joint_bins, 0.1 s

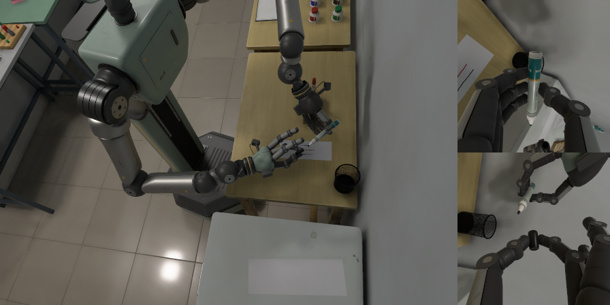R joints -4 22 -10 116 -27 -11 14, 588 -86 248, 78 62 -7, -8 22 97, 8, tips 0 -14 144, 23 77 145, 0 12 146, -23 77 145. L joints 89 34 -102 106 -42 -34 -64, 648 37 222, 63 -30 -71, 59 -41 70, 10, tips 0 14 144, 23 -14 146, 0 -14 146, -23 -14 146. Torso joints 763. Base. Camera 735 -518 1180, -34 34 -88, 90 40 -19

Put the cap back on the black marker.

128 128 128 128 128 128 128 0 128 128 128 128 128 128 128 128 128 128 128 128 128 128 131 130 127 128 133 0 128 128 128 128 128 128 128 128 128 128 128 128 128 128 128 128
